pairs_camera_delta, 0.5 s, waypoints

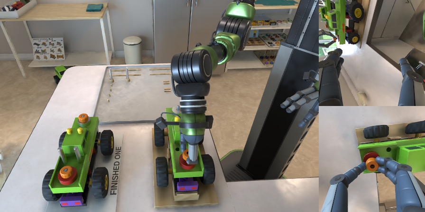R 78 127 603, 1 75 66, -5 -66 75, 19, tips 0 -19 144, 12 17 146, -12 18 146. L 429 30 706, -65 70 28, 68 39 62, 126, tips 0 75 145, 12 -74 147, -12 -74 147. Base. Camera 1567, 0 -78 -63

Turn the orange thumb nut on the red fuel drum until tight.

R: position x=+0 y=-1 z=+0 rotation rx=-0.3 ry=-9.8 rz=-7.2 grip=+8 thumb thumb_x=+0 thumb_y=-4 thumb_z=+0 index index_x=+0 index_y=+4 index_z=+0 middle middle_x=+0 middle_y=+4 middle_z=+0 | L: position x=+0 y=+0 z=+0 | base forward=+0 left=+0 turn_left=+0.0
